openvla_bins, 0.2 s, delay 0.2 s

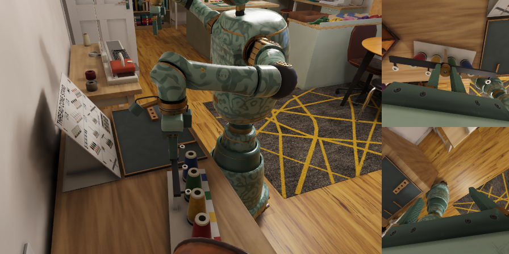R -178 -521 1417, -1 84 54, 8 -54 84, 110. L -45 60 683, -1 84 54, -5 -54 84, 24. Base. Camera 666, 1 -84 -54

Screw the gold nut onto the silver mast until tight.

128 128 128 128 128 128 255 128 128 128 128 147 140 0 128 128 128
